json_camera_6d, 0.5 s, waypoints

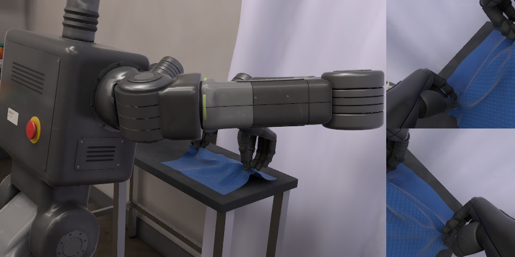R 139 89 1135, -7 96 28, 60 -19 78, 0, tips 16 37 123, 21 50 125, 5 49 124, -12 47 122, -28 49 109. L 11 44 1258, -9 95 30, -87 7 -48, 0, tips 16 -46 125, 21 -61 125, 3 -52 128, -13 -49 122, -27 -51 109. Base. Camera 445, 7 -96 -28
{"right": {"position": [0.139, 0.089, 1.135], "rotation": [-0.796, -0.222, 0.563, 0.601, -0.187, 0.777], "gripper": 0.000, "thumb": [0.016, 0.037, 0.123], "index": [0.021, 0.050, 0.125], "middle": [0.005, 0.049, 0.124], "ring": [-0.012, 0.047, 0.122], "little": [-0.028, 0.049, 0.109]}, "left": {"position": [0.011, 0.044, 1.258], "rotation": [0.477, 0.310, -0.822, -0.874, 0.067, -0.482], "gripper": 0.000, "thumb": [0.016, -0.046, 0.125], "index": [0.021, -0.061, 0.125], "middle": [0.003, -0.052, 0.128], "ring": [-0.013, -0.049, 0.122], "little": [-0.027, -0.051, 0.109]}, "base": [0.000, 0.000, 0.000]}

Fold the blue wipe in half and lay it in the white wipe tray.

{"right": {"position": [0.140, 0.074, 1.131], "rotation": [-0.796, -0.221, 0.563, 0.601, -0.187, 0.777], "gripper": 0.000, "thumb": [0.017, 0.048, 0.119], "index": [0.020, 0.041, 0.121], "middle": [0.005, 0.048, 0.123], "ring": [-0.012, 0.047, 0.122], "little": [-0.028, 0.049, 0.109]}, "left": {"position": [0.013, 0.030, 1.254], "rotation": [0.477, 0.311, -0.822, -0.874, 0.067, -0.482], "gripper": 0.000, "thumb": [0.016, -0.063, 0.119], "index": [0.020, -0.055, 0.123], "middle": [0.004, -0.043, 0.123], "ring": [-0.013, -0.049, 0.122], "little": [-0.028, -0.051, 0.109]}, "base": [0.000, 0.000, 0.000]}
